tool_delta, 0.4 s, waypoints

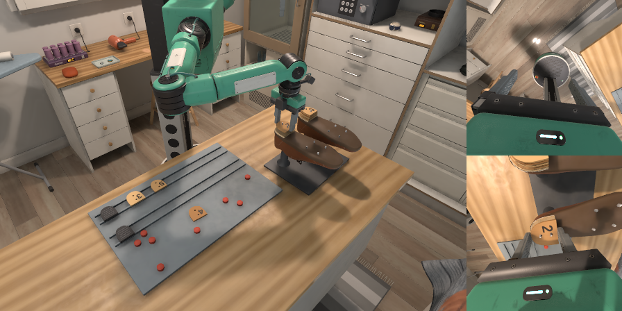R 180 614 880, 0 100 0, 69 0 -72, 55. L 233 426 1558, 0 100 0, -12 0 -99, 110. Base. Camera 797, 0 65 76, 100 0 0

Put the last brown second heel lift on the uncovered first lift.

R500500515500500500490 L500500500500500500500 B500500500
